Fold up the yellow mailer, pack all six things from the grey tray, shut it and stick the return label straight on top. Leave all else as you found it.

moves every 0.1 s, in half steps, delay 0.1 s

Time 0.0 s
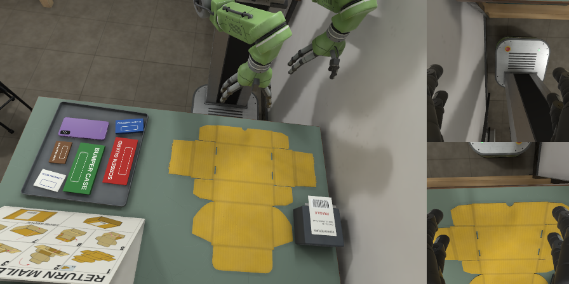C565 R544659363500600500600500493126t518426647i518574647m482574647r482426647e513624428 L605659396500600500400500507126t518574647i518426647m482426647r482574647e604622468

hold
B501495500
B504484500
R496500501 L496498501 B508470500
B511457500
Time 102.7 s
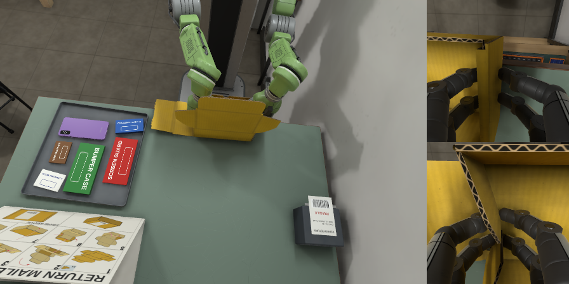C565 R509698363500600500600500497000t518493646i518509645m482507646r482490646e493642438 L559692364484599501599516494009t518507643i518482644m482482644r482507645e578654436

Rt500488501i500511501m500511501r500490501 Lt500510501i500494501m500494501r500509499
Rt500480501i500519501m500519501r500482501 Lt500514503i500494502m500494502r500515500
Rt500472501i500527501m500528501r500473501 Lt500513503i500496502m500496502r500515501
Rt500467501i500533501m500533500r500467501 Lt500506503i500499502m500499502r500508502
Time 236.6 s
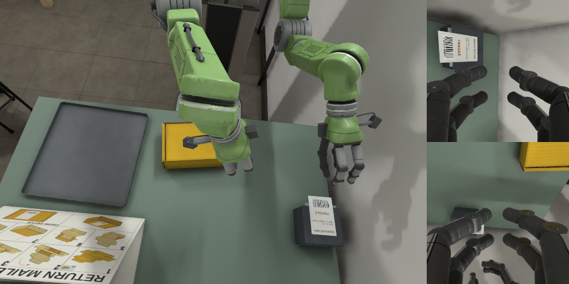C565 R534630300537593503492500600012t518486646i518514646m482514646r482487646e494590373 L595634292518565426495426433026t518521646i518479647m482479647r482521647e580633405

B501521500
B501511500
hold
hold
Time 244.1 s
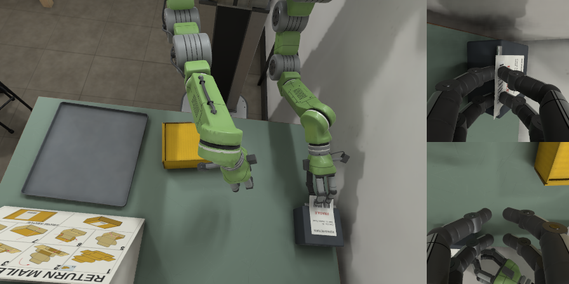C565 R539664300537593503492500600012t518486646i518514646m482514646r482487646e500624372 L604681287518556419496418442000t518506645i518493646m482495645r482508646e587674410

L497460488i500510496r500489495
L497452485m500515493r500493496
L497458485m500516492r500495497
L499456484m500515493
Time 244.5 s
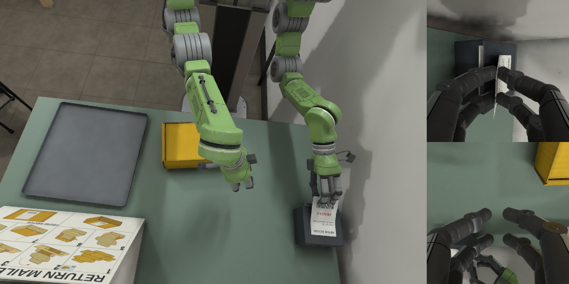C565 R539664300537593503492500600012t518486646i518514646m482514646r482487646e500624372 L603674284518556419496418442000t518505645i518493646m482493646r482505645e587671405

L497454485m500513494r500493497
L497448485
L498448487
L499454488
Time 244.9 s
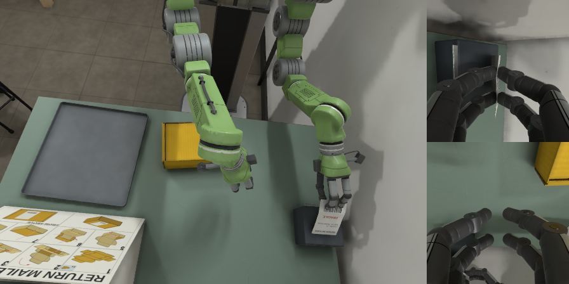C565 R539664300537593503492500600012t518486646i518514646m482514646r482487646e500624372 L603664280518556419496418443000t518505645i518493646m482494646r482506645e587668399

L498470494
hold
hold
L498498501
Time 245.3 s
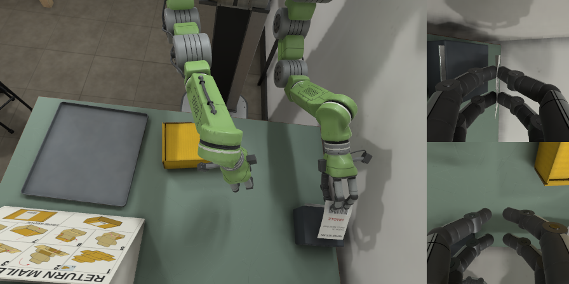C565 R539664300537593503492500600012t518486646i518514646m482514646r482487646e500624372 L603659279518556419496418443000t518505645i518493646m482494646r482506645e587665395

hold
B498494500
L499498503 B495484500
B492473500
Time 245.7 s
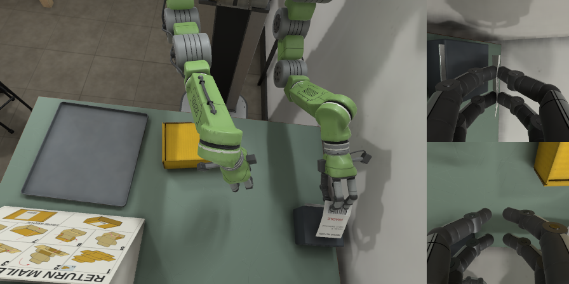C565 R538664300537593503492500600012t518486646i518514646m482514646r482487646e499624372 L602660279518556419496418442000t518505645i518493646m482494646r482506645e587665395

B489462500
B486452499
B483445499
B482441500
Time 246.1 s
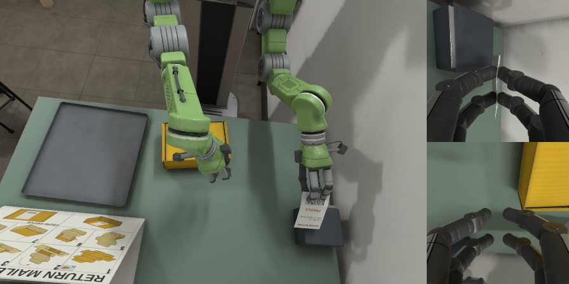C565 R517664308537593503492500600012t518486646i518514646m482514646r482487646e478624381 L581659287518556419496418443000t518505645i518493646m482494646r482506645e566665403

B481438500
B481436499
B481438499
Lm500513493r500493497 B483441500
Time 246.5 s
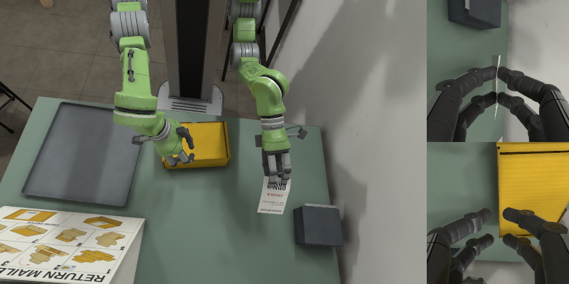C565 R494664317537593503492500600012t518486646i518514646m482514646r482487646e459624388 L558659296518556419496418443000t518505645i518493646m482494646r482506645e546665411

B484446500
B486453500
B489463499
B492473499
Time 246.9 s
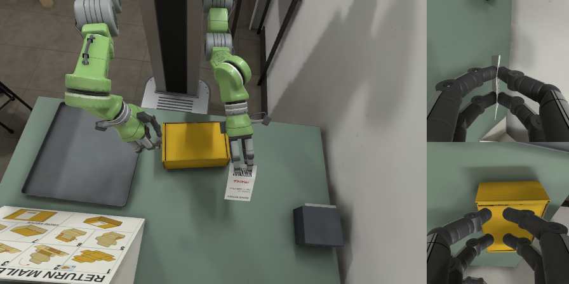C565 R472664326538593503492500600012t518486646i518514646m482514646r482487646e436624397 L536659305518556419495418443000t518505645i518493646m482494646r482506645e524665420

B495485500
hold
hold
hold
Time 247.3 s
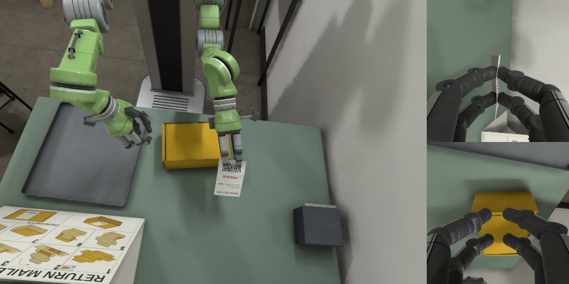C565 R467664328538593503492500600012t518486646i518514646m482514646r482487646e429624400 L531659307518556419496418443000t518505645i518493646m482494646r482506645e516665423

hold
hold
hold
Li500511495m500513493r500494498
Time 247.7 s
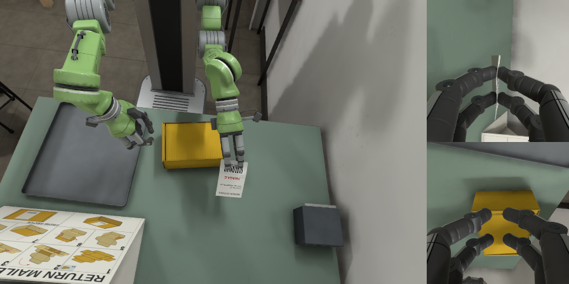C565 R467664328537593503492500600012t518486646i518514646m482514646r482487646e429624400 L532659307518556419496418443000t518505645i518493646m482494646r482506645e516665423

hold
hold
L484498523500498500500
L465496545500494500500
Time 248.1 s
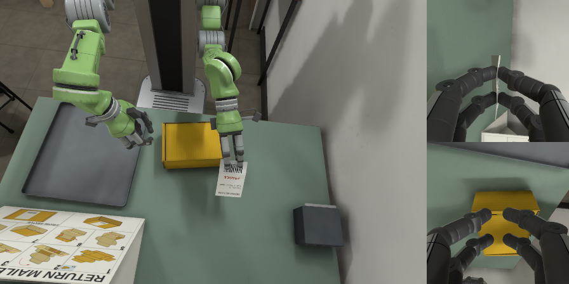C565 R467664328537593503492500600012t518486646i518514646m482514646r482487646e429624400 L531659308518556419496418443000t518505645i518493646m482494646r482506645e516665424

L451494560500492500500
L446494566500490500500
L444494570500490500500
L444496570500490500500
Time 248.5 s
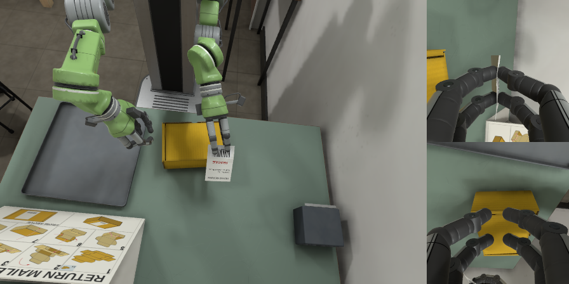C565 R467664328537593503492500600012t518486646i518514646m482514646r482487646e429624400 L520658321524556420500418443000t518505645i518493646m482494646r482506645e512668434

L444496570500490500500
L445498569500490500500
L455508558502492499500
L466520542502494499500
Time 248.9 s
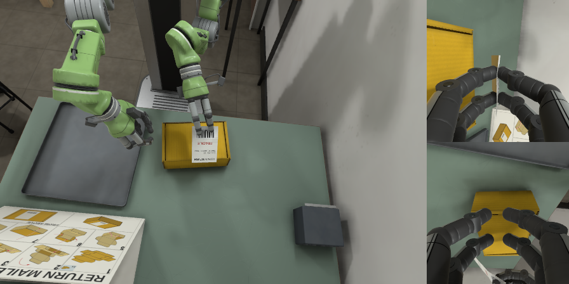C565 R467664328537593503492500600012t518486646i518514646m482514646r482487646e429624400 L510658334528555422503418443000t518505645i518493646m482494645r482506645e510669441

L481532525
L493538514501498502500
L498536511
R504500502 L500530514
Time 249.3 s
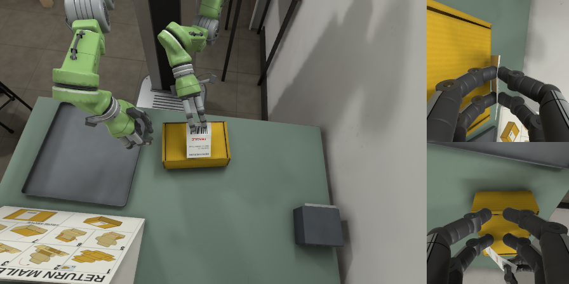C565 R467664328537593503492500600012t518486646i518514646m482514646r482487646e429624400 L507665338530556423505418443000t518505645i518493646m482494645r482506645e511671447

R524504503499500498500 L500528517
R547510502498500497500 L498528518
R567516498498500494500 L497526517
R578518498497500492500 L498528516
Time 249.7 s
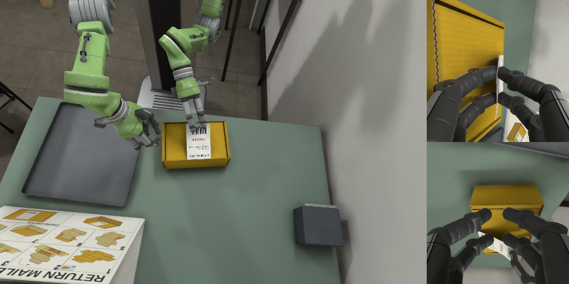C565 R476666328540592502492501600012t518486646i518514646m482514646r482487646e433626399 L506672342530556423505418443000t518505645i518493646m482494645r482506645e514673453

R583518497495502493500 L501528512
R584518499495502493500 L500526510
R582518500497500492500
R581518498497500492500 L498504504
